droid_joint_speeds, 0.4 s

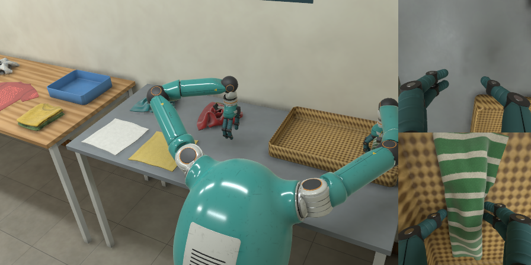R joints 116 64 -79 53 98 -91 -75, 666 -353 29, 1 2 -100, 0 100 2, 66, tips 0 -42 145, 12 42 147, -12 42 147. L joints 152 87 -100 118 -63 89 60, 434 230 139, 0 -1 -100, 100 1 0, 59, tips 0 39 146, 12 -38 147, -12 -37 147. Torso joints 333. Base. Camera -869 -465 1153, 69 46 -56, 50 -86 -10

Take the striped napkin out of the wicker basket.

[0.00, 0.00, 0.00, 0.01, 0.00, 0.00, 0.01, 0.58, 0.000, 0.013, 0.000, 0.000, -0.011, 0.000, 0.000, -0.011, 0.000, 0.00, 0.00, 0.00, 0.00, 0.00, 0.00, 0.00, 0.53, 0.000, 0.000, 0.000, 0.000, 0.000, 0.000, 0.000, 0.000, 0.000, 0.000, 0.000, 0.000, 0.000]
